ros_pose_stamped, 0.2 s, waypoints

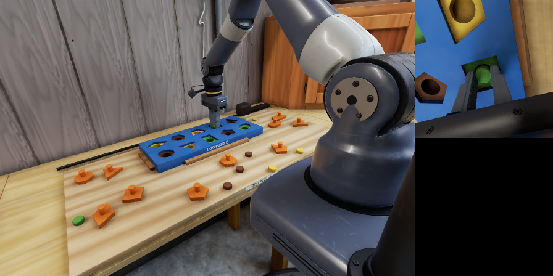R 595 -52 57, 0 0 -100, 100 2 0, 21. Base. Camera -75 392 372, 78 -47 -42, -54 -84 -6
pose: {position: {x: 0.5953, y: -0.0520, z: 0.0566}, orientation: {x: -0.700, y: -0.714, z: -0.002, w: 0.000}}
gripper: {position: 0.0214}
base: {forward: 0.0000, left: 0.0000, turn_left: 0.000}

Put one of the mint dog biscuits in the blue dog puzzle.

pose: {position: {x: 0.5953, y: -0.0520, z: 0.0526}, orientation: {x: -0.704, y: -0.710, z: 0.000, w: 0.002}}
gripper: {position: 0.0244}
base: {forward: 0.0002, left: -0.0001, turn_left: 0.000}
